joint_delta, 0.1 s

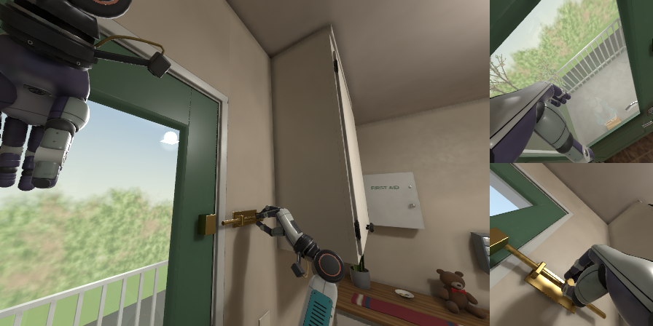R joints 42 23 63 115 75 -70 -37, 391 -545 1600, 100 1 0, 0 0 100, 8, tips 16 35 122, 22 56 121, 4 59 122, -12 54 120, -28 56 107. L joints 149 11 -90 80 -69 98 -110, 375 -69 1694, 0 0 -100, -100 0 0, 93, tips 15 10 122, 21 -103 119, 4 -105 123, -13 -106 119, -28 -102 98. Torso joints 673. Camera 78 -65 1674, 60 -77 20, -79 -62 0

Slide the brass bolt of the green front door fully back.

R508519508465510497482492t501519492i499491497m500495498r500500500l500500500 L500499500499500500500500
